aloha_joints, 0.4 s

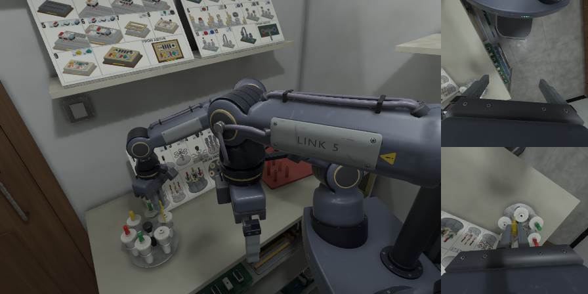R joints 4 45 11 60 -28 78 40, 602 -240 215, 0 0 -100, 49 87 0, 11. L joints -41 20 0 86 -15 88 43, 377 25 376, 0 0 -100, 0 100 0, 110. Torso joints 587. Base. Camera 424 317 727, -5 -86 -51, -99 11 -9
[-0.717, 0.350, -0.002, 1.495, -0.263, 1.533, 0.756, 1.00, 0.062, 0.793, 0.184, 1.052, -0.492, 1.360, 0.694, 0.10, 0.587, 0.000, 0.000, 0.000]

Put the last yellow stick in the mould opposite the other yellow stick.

[-0.717, 0.349, -0.002, 1.495, -0.262, 1.534, 0.756, 1.00, 0.037, 0.845, 0.210, 0.981, -0.513, 1.389, 0.723, 0.00, 0.587, 0.000, 0.000, 0.000]
